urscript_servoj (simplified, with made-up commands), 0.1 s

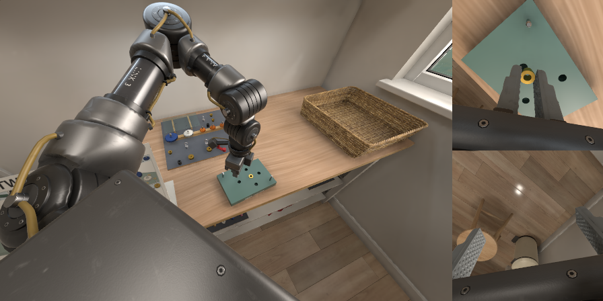R joints 140 49 -123 129 -77 29 -123, 403 -340 1071, -1 0 -100, 96 29 0, 110. L joints 111 25 -113 134 -68 4 114, 391 176 926, 0 1 -100, 99 14 0, 17. Torso joints 698. Base. Head 33 49. Camera 115 41 1391, 55 36 -75, 55 -83 0
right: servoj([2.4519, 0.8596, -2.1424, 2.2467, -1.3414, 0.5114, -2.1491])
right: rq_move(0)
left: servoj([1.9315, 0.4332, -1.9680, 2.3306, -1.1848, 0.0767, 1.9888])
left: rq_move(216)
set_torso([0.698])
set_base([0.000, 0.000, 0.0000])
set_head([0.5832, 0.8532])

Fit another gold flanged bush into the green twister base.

right: servoj([2.4518, 0.8579, -2.1412, 2.2472, -1.3403, 0.5123, -2.1465])
left: servoj([1.8678, 0.3978, -1.9782, 2.3100, -1.1732, 0.0131, 1.9576])
left: rq_move(235)
set_base([0.000, 0.000, 0.0003])
